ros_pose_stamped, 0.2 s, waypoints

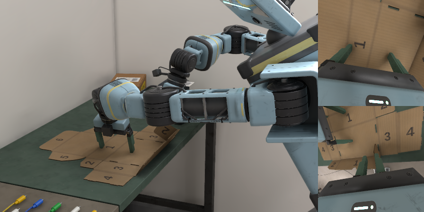R 528 -108 104, 28 21 -94, 4 -98 -21, 22. L 658 4 17, -1 -30 -95, -100 2 0, 105. Base. Camera -56 1475 680, 34 -89 -30, -94 -35 -1
right_pose: {position: {x: 0.5277, y: -0.1081, z: 0.1039}, orientation: {x: -0.984, y: -0.004, z: -0.142, w: 0.108}}
right_gripper: {position: 0.0219}
left_pose: {position: {x: 0.6583, y: 0.0044, z: 0.0171}, orientation: {x: 0.692, y: -0.706, z: 0.108, w: 0.110}}
left_gripper: {position: 0.1047}
base: {forward: 0.0000, left: 0.0000, turn_left: 0.000}

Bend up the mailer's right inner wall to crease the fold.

right_pose: {position: {x: 0.5392, y: -0.1604, z: 0.1028}, orientation: {x: -0.992, y: 0.002, z: -0.093, w: 0.086}}
right_gripper: {position: 0.0497}
left_pose: {position: {x: 0.6564, y: 0.0034, z: 0.0063}, orientation: {x: 0.689, y: -0.709, z: 0.104, w: 0.111}}
left_gripper: {position: 0.1050}
base: {forward: -0.0001, left: 0.0000, turn_left: 0.000}
